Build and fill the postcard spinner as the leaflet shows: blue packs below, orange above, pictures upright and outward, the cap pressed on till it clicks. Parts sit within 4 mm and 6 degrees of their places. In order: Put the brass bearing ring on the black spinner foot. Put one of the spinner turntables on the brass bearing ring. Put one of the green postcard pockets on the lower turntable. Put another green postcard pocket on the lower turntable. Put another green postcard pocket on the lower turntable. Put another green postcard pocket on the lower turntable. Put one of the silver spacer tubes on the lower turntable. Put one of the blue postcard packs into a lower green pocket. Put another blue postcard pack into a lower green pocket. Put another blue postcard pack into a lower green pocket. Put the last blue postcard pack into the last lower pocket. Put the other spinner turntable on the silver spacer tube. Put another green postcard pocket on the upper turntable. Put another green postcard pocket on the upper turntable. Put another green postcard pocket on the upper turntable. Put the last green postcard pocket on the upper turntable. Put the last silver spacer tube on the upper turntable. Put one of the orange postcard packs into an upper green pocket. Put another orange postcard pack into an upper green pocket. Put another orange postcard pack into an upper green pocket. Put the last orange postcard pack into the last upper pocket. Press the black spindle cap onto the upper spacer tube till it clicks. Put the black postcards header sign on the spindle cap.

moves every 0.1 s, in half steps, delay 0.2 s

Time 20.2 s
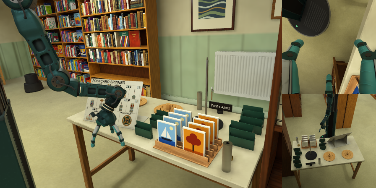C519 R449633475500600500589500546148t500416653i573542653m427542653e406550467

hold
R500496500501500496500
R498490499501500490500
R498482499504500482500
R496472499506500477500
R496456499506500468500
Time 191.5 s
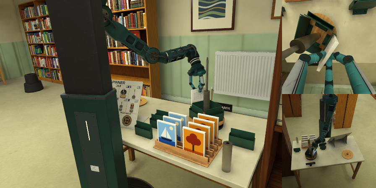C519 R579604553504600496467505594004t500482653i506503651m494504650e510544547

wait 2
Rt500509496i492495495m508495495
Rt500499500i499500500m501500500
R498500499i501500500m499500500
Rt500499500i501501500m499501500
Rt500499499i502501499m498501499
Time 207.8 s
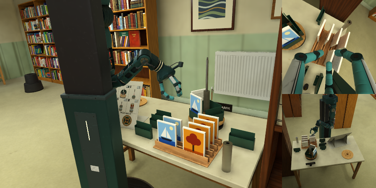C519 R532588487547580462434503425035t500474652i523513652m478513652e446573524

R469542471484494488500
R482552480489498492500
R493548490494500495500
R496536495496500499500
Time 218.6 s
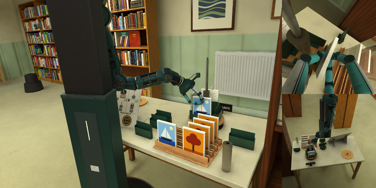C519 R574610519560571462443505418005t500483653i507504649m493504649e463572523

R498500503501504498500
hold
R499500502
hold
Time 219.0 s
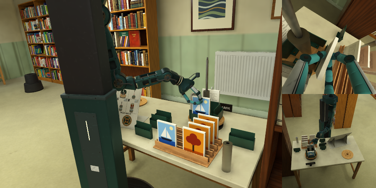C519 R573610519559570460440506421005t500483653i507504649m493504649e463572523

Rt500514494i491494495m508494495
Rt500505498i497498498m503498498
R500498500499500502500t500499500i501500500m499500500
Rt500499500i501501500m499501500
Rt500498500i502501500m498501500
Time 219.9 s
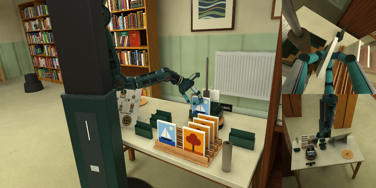C519 R573609519558571460440505420013t500478653i510506650m490506650e463572523

Ri508505502m491505502
R500496500
R500484500i502501501
R500466500
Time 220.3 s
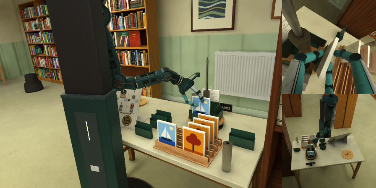C519 R573609519558571460440505420034t500474652i521512652m478513652e463572523

R500446500i501501500
R500428500
R498418499
R495416494494498501500
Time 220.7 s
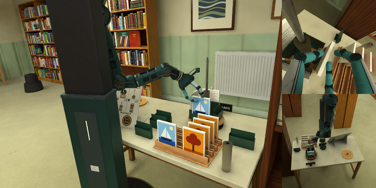C519 R573599519559571460440505420035t500474652i522513652m478513652e464572523

R485422480480490503500
R473434466464482506500
R461450452451476509500
R456462441445474512500
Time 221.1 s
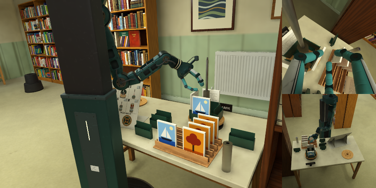C519 R570582515560566455446493416035t500473652i522513652m478513652e466572523

R454472437442474515500
R452478433443474518500
R449484434445476522500
R446490434445476525500
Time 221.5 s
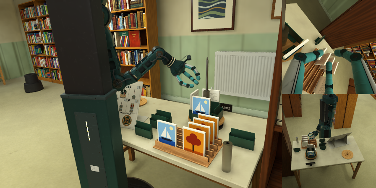C519 R560575502564551443465454418035t500473652i522513652m478513652e461573522

R442498436446476528500
R438504438448476531500
R436512442450476535500
R434518445453476538500
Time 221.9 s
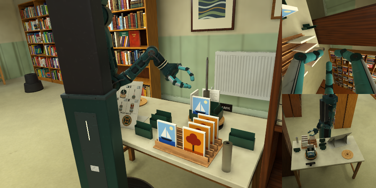C519 R546574487567540437495419442035t500473652i522513652m478513652e454573521

R431526448457476543500
R429532451460476545500
R427538457465474546500
R431542463466472547500
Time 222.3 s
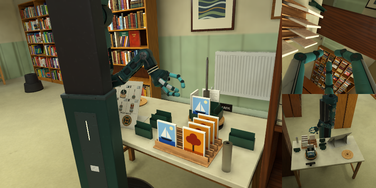C519 R534579478566541438526409468035t500473652i522513652m478513652e445573523

R439542471467468545500
R451544479469466539500
R468552487476470530500
R483556493482478522500
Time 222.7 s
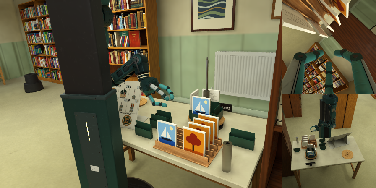C519 R521588472567548443558418498035t500473652i522513652m478513652e436572528

R492550497489488512500
R498534499
R500518500
R500506500500500500500
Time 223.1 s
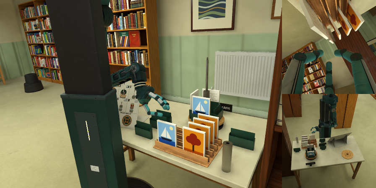C519 R518598471568550446565425512035t500473652i522513652m478513652e432571530

R500500500
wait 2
R500502500
R504510501
R509524504
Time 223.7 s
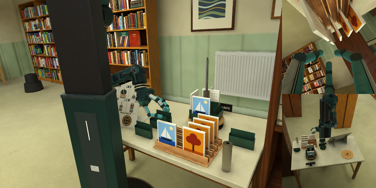C519 R518599471568550446565425512035t500473652i522513652m478513652e432571530

R508542506502498501500
R505554503
R502556501
R500550503
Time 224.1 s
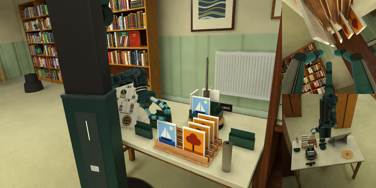C519 R520607471568551447565425512035t500473652i522513652m478513652e432571530

R499540502
R497532500t500502500i498499500m502499500
R498522499t500504500i496498500m504498500
R500514500t500504500
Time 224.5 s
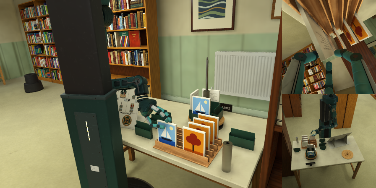C519 R520615472568550447565425512035t500474652i522513652m478513652e431571530

R502508501t500504500i496498500m504498500
Rt500504500i496498500m504498500
R500500500t500504500i496498500m504498500
Rt500504500i496497500m504498500
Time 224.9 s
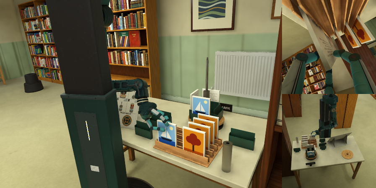C519 R520618472568551447565425512026t500478652i518511652m482511652e431571530

Rt500504500i496497500m504498500
Rt500504500i496497500m504498500
Rt500504500i499500500m504498500
Rt500502500m505497500
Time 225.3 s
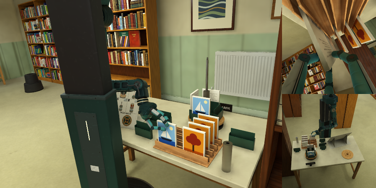C519 R520618472568551447565425512016t500484652i514508653m486508653e431571530

Rt500499500
Rm505497499
Rm506497499
Rt500503499i495497498m504498498
Rt500509496i488493493m511494493
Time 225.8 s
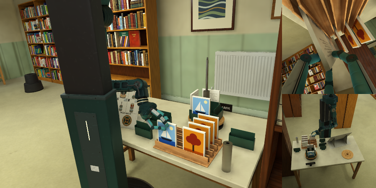C519 R520618472568551447565425512014t500484652i516509653m490506653e431571530

Rt500514493i481489489m517490488
Rt500513493i479488487m519489487
R500498500t500510495
R500482500
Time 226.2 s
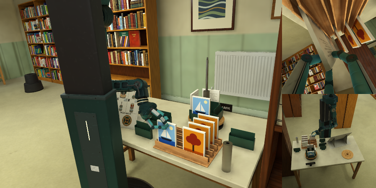C519 R520618472568551447565425512006t500491649i515508653m493504651e431571530

R500462500m516491489
R500438500
R503418502
R516404512504494495500
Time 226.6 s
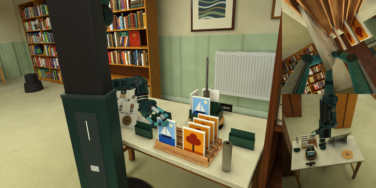C519 R520611472568551447565425512005t500492649i515509653m493504651e431571530

R534400525507484490500
R557408541513470489500
R576422552517454490500
R588432556516442492500
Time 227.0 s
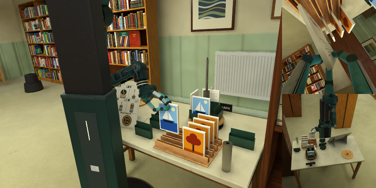C519 R526591477576550458560421515005t500492649i515509653m493504651e437572527

R593434552512434494500
R595432546507430493500
R594430540501430491500
R596428537497432490500
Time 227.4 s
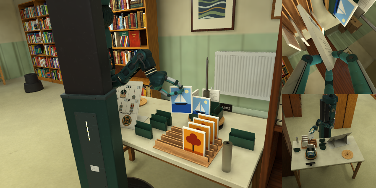C519 R546576489588548500545417532005t500492649i515509653m493504651e456573519

R599428534494434488500
R604434537494436488500
R607444543494438488500
R609460551497444488500
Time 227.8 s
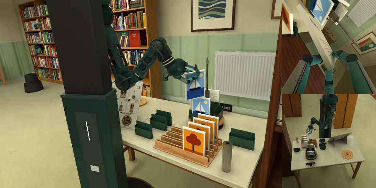C519 R569560500579542545515416552005t500492649i515509653m493504651e480567507

R607478557498450489500
R596508559500460490500
R581536551502468494500
R562566540503478495500
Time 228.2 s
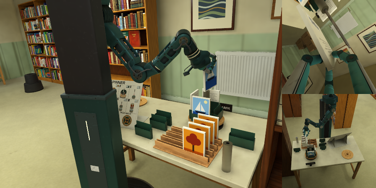C519 R588557510564538567492417554005t500492649i515509653m493504651e498555502

R546584525502488497500
R527586514501494498500
R513576507501498498500
R505568504
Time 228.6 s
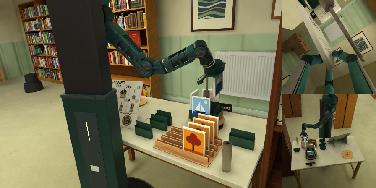C519 R599571517555535576483416551005t500492649i515509653m493504651e503552503

R503560502
R502536501
hold
hold
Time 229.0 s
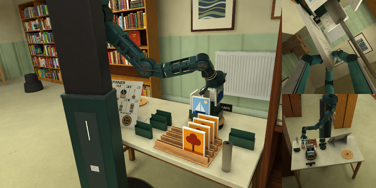C519 R600583517555534576482415550005t500492649i515509653m493504651e502553504

hold
hold
R502504504498494499500
R504512505498490496500
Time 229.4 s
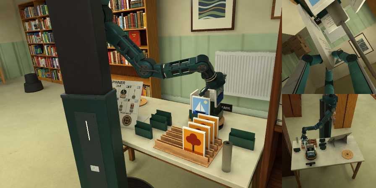C519 R600583517555534576482416551005t500492649i515509653m493504651e502553504

R505518504
R502524501500496497500
R498528503
R495530504
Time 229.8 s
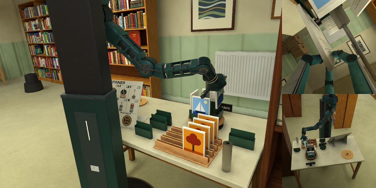C519 R600587518552534579478417550005t500492649i515509653m493504651e504551503

R493526503
R493522503
R493518500
R494514495
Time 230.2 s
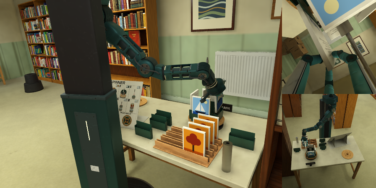C519 R599592519552534579477417550005t500492649i515509653m493504651e503552504

R494510491
R493506490
R496504495496500502500
R502502504493500507500
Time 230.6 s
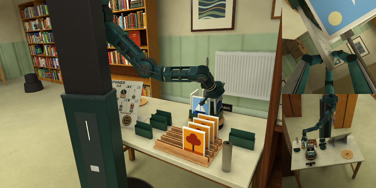C519 R598595517552534579477417551005t500492649i515509653m493504651e502553503

R508502513489500509500
R513506517485500511500
R514512518485500511500
R513518517487500511500
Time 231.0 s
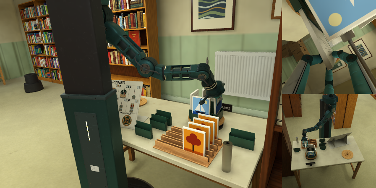C519 R599596519550543576482420557005t500492649i515509653m494504651e505551505

R509526511
R507534507496500502500
R506534502
R504528501
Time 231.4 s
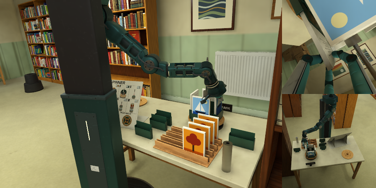C519 R602603522547550573486423562005t500492649i515509653m494504651e509548507

R500522500
R499516502
R497510500
R500502500
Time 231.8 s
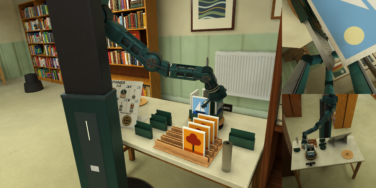C519 R602607522547550573486423562005t500492649i515509653m494504651e511546506

hold
hold
R498502499500502500500
R497502498500506500500
R495502496500508500500
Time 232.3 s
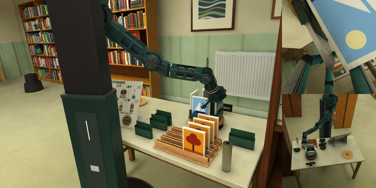C519 R602607522548549573486423562005t500492649i515509653m494504651e511546506

R494500495500508500500
R494500495500508500500
R495502496500506500500
R498502499500504500500
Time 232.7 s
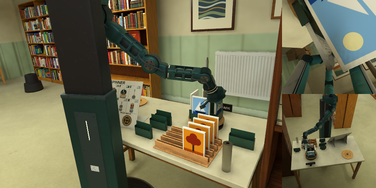C519 R601607521552550570490423563005t500492649i515509653m494504651e507550508

hold
hold
R500500500t500507496
Rt500501498i486492491m508495493
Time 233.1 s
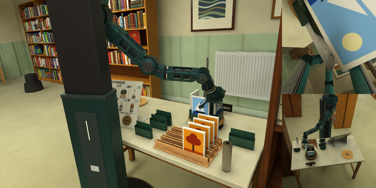C519 R601607521553549569491423563005t500492649i515509653m494504651e506550508

Rt500490502i498499497m495503499
Rt500483503i507504499m485509501
Rt500482504i508505500m483510502
Ri509505501m484509502
Rt500496501i504502501m493504501
R500498500m499501500
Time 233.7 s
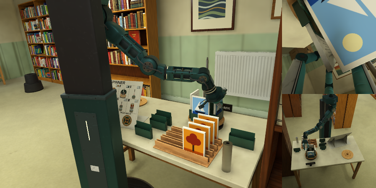C519 R601608521553550569491423563037t500473653i523513652m477513652e506550508

hold
hold
R500496500
R500484500
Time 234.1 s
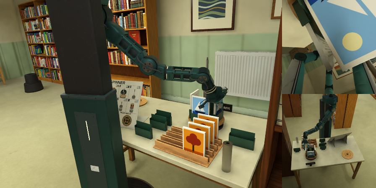C519 R601607521553550569491423563037t500473653i523513652m477513652e506551508

R500466500
R500444500
R497428500t500497500i502501500m498501501
R491434496499500502500t500493500i506503500m494503501
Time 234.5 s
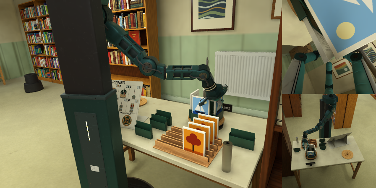C519 R601601520553550568491423563037t500473653i523513652m477513652e505552508

R481450489495502504500
R458468477488508506500m496502500
R435478468483514507500
R414484463479520509500
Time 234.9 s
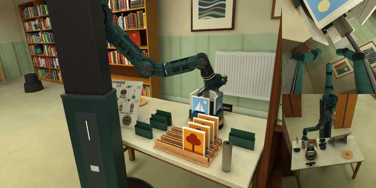C519 R597590518554554564495426567049t500467653i528516652m472516653e501555509

R400484465476522510500
R389482479474520509500
R389482497473516510500
R403490526473504510500
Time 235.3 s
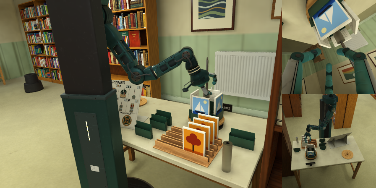C519 R576586511559567545510439578050t500466653i529517652m471516653e487565513

R423498553476488510500
R448508586476468510500
R466518609475454511500
R480526621476444512500
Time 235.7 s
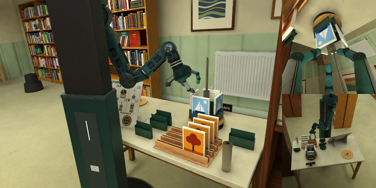C519 R559585520552578535508455589050t500466653i529517652m471516653e477569520

R487528624480440510500
R487528624481440509500
R484528622483442507500
R479526622484442506500
